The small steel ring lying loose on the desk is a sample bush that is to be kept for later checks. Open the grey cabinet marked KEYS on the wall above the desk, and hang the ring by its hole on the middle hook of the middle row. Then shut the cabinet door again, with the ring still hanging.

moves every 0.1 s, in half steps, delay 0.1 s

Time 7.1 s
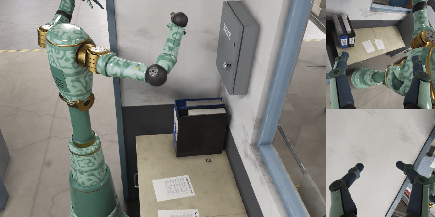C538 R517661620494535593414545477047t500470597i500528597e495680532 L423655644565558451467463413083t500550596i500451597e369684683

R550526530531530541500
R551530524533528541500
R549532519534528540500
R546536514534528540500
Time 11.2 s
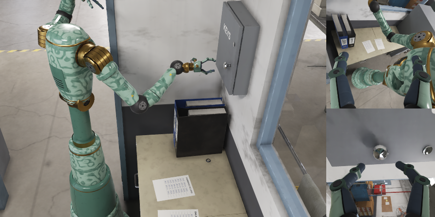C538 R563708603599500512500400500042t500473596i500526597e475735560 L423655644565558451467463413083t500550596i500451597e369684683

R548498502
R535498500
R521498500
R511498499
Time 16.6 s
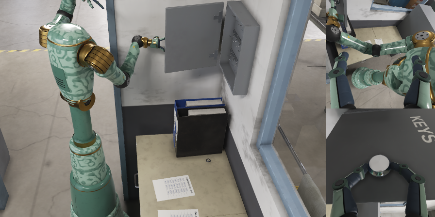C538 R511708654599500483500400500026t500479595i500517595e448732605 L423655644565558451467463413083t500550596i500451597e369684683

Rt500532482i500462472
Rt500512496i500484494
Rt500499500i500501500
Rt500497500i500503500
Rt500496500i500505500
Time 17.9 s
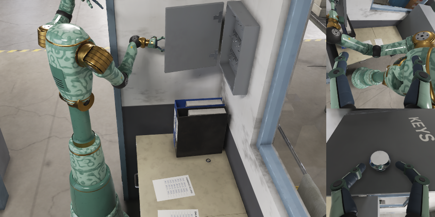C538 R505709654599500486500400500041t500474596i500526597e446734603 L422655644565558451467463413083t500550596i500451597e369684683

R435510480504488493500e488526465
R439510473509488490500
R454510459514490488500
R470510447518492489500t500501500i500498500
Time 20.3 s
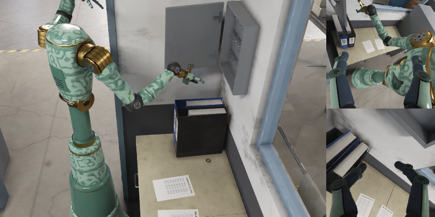C538 R549739613575561525558456431038t500475596i500524597e469738569 L423655644565558451467463413083t500550596i500451597e369684683

R556514494520502531500
R554512495520502529500
R549510496519502527500
R543508496517502526500
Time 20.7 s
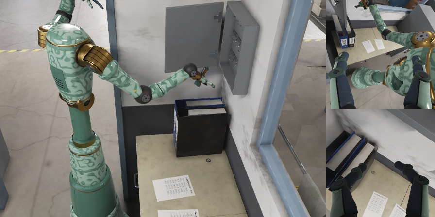C538 R563744613559573535564484425038t500475596i500524597e482727575 L423655644565558451467463413083t500550596i500451597e369684683

R533504495513502521500
R520502498509502513500
R507500498505502506500
hold
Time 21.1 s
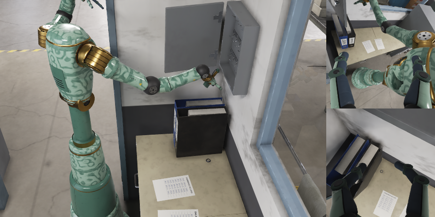C538 R570745612550577540564498423038t500475596i500524597e488720577 L423655644565558451467463413083t500550596i500451597e369684683

R495498496500500500500
hold
hold
R496502499 L499504498
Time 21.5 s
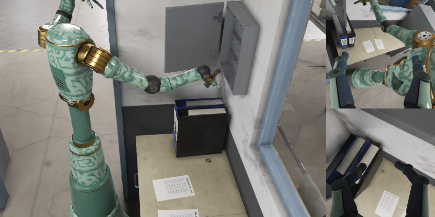C538 R570745612550577541564499423038t500475596i500524597e488719577 L423655644565558451467463413083t500550596i500451597e369684683

R496510499e503506503 L497510497e502514501
R496518499e503516503 L496520499e502522501
R496526499e503526505 L496528499e504530501
R496532499e503532505 L496534499e504538501
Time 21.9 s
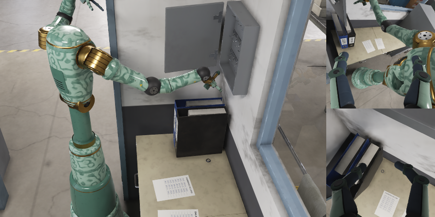C538 R570748612550577541564499423038t500475596i500524597e488721577 L423658644565558451467463413083t500550596i500451597e369687683

R496540499e503536505 L496540499e502544501
R496548499e501538504 L497548497e498550499
R496546499e501538504 L497548497e498548499
R497542497e503538505 L496544499e500546500
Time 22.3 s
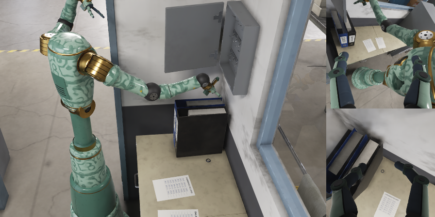C538 R570758612549577541564499423038t500475596i500524597e488729577 L423668644565558451467463413083t500550596i500451597e369696683

R497538497e503538505 L498540499e502544501
R496538499e503538503 L499540498e502542501
R496538499e503538503 L497540497e502542501
R496540499e503538503 L496542499e502544501
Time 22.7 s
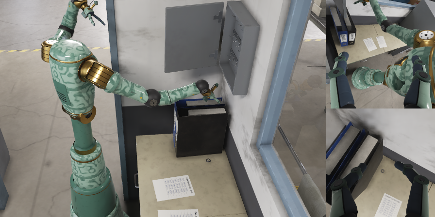C538 R570767612550577541564499423038t500475596i500524597e488739577 L423677644565558451467463413083t500550596i500451597e368705683

R496538499e503538505 L496540499e504544501
R496540499e503538505 L496540499e502544501
R496540499e503538503 L497538497e502542501
R497538497e503536503 L497538497e502542501
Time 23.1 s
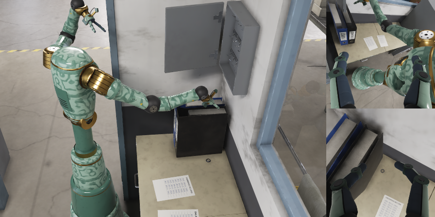C538 R570776612550577541564499423038t500475596i500524597e488748577 L423686644565558451467463413083t500550596i500451597e368714683

R497536497e503536503 L499538498e502540501
R496536499e503536505 L498538499e502542501
R496536499e503536505 L496538499e502542501
R496536499e503536503 L496538499e502542501
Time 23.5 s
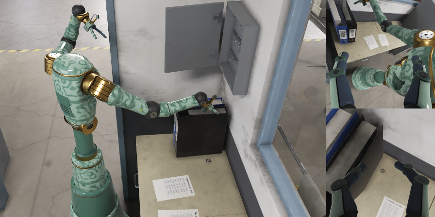C538 R570786612550577541564499423038t500475596i500524597e488758578 L423696644565558451467463413083t500550596i500451597e369725683

R496536499e503536503 L496538499e502540501
R497536497e503536503 L497536497e502540501
R497536497e503536503 L497536497e504538501
R496536499e503536503 L498536499e504540501
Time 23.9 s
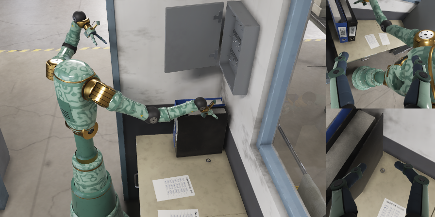C538 R570794612550577541564499423038t500475596i500524597e488767578 L423704644565558451467463413083t500550596i500451597e369733684

R498534499e503536505 L498536499e504538501
R498538499e503538505 L496540499e502542501
R496540499e503540503 L497542497e502544501
R496538499e503538503 L497540497e502542501
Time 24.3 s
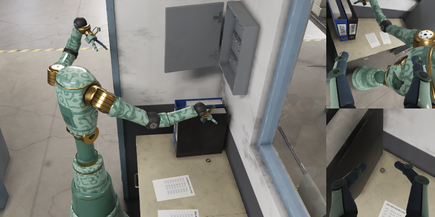C538 R570803612550577541564499423038t500475596i500524597e488776578 L423713644565558451467463413083t500550596i500451597e369742684

R497536497e503536503 L499536498e504538501
R497536497e503536505 L498536499e502540501
R496536499e503536505 L496536499e502540501
R498532499e503536503 L496534499e504538501
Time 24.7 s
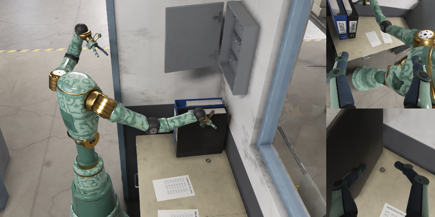C538 R570811612550577541564499423038t500475596i500524597e488784578 L423721644565558451467463413083t500550596i500451597e369750684

R498534499e503538503 L497536497e504540501
R497534497e503540505 L497536497e504538501
R496530499e503538505 L496530499e506534502
R496520499e503530503 L498522499e508526502
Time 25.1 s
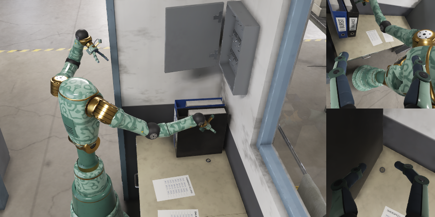C538 R570817612550577541564499423038t500475596i500524597e488791579 L423728644565558451467463413083t500550596i500451597e370756684

R498510499e503518503 L499514498e506516502
Re503504505
R497500497
L496500499
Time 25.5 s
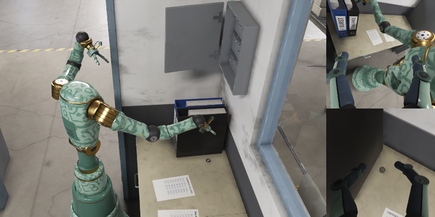C538 R570820612550577541564499423038t500475596i500524597e488796579 L423730644565558451467463413083t500550596i500451597e371759685

hold
hold
E558500
hold
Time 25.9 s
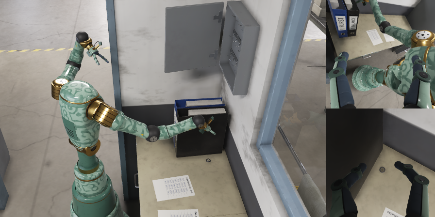C538 R570820612550577541564499423038t500475596i500524597e488796579 L423730644565558451467463413083t500550596i500451597e370759685

hold
hold
hold
hold
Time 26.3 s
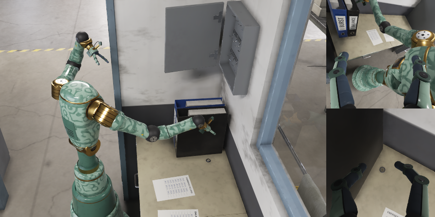C538 R570820612550577541564499423038t500475596i500524597e488796579 L423730644565558451467463413083t500550596i500451597e370759685

hold
R498504499e503502504 L496506498e503508499
R498516499e503514504 L498516499e504520502
R497530501e503528504 L498528499e504532502
R496540500e502538505 L498540499e502542501
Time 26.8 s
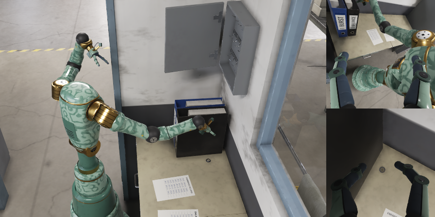C538 R570824612550577541564499423038t500475596i500524597e488800579 L423734644565558451467463413083t500550596i500451597e371763685

R496548498e502542505 L498550499e499550502
R496548498e503542504 L496548498e499550502
R498542499e503540504 L496542498e501544503
R498538499e504540505 L498540499e504542502
